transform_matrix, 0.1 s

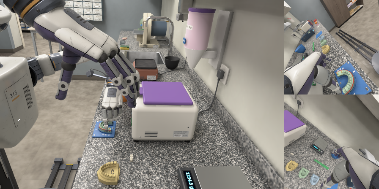R 474 -364 375, 0 0 -100, 100 0 0, 96, tips 15 -12 123, 21 106 124, 4 106 125, -13 107 122, -28 104 102. L 452 -9 67, 0 -4 -100, 6 100 -4, 65, tips 15 9 124, 15 -99 125, 7 -43 74, -10 -40 66, -22 -39 59. Camera 527 -660 529, 7 89 -46, 100 -6 5
right matrix: -0.001 1.000 -0.001 0.474 1.000 0.001 0.000 -0.364 0.000 -0.001 -1.000 0.375; gripper: 0.096; thumb: 0.015 -0.012 0.123; index: 0.021 0.106 0.124; middle: 0.004 0.106 0.125; ring: -0.013 0.107 0.122; little: -0.028 0.104 0.102
left matrix: -0.998 0.058 -0.004 0.452 0.058 0.998 -0.039 -0.009 0.001 -0.039 -0.999 0.067; gripper: 0.065; thumb: 0.015 0.009 0.124; index: 0.015 -0.099 0.125; middle: 0.007 -0.043 0.074; ring: -0.010 -0.040 0.066; little: -0.022 -0.039 0.059

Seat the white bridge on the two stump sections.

right matrix: -0.001 1.000 0.000 0.474 1.000 0.001 0.000 -0.364 0.000 0.000 -1.000 0.375
left matrix: -0.999 -0.038 -0.002 0.445 -0.038 0.999 -0.030 -0.017 0.003 -0.030 -1.000 0.067; gripper: 0.047; thumb: 0.015 -0.003 0.125; index: 0.015 -0.086 0.120; little: -0.021 -0.039 0.059
